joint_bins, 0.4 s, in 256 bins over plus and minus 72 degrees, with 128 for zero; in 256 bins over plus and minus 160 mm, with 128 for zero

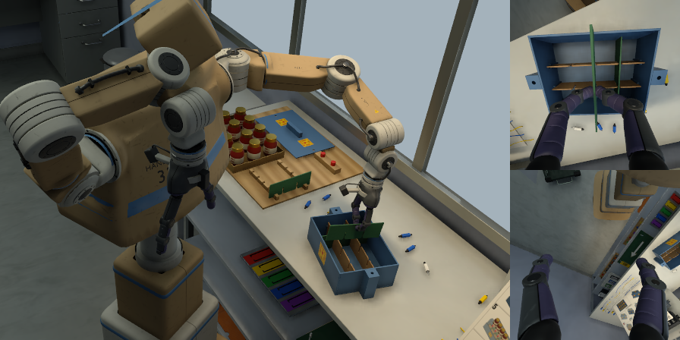R joints 153 31 -104 118 -84 56 83, 266 -221 510, 0 0 -100, 0 100 0, 126, tips 0 -74 146, 0 74 147. L joints 88 45 -111 76 -68 9 79, 412 381 145, -5 -8 -100, -73 69 -1, 0, tips 0 7 145, 0 -7 146. Torso joints 650. Base. Camera 741 -852 1222, -39 71 -59, 85 53 7

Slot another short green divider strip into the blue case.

128 128 128 128 128 128 128 255 128 128 128 128 128 128 127 129 128 131 130 122 131 0 128 128 128 128 128 128 128 128 128 128
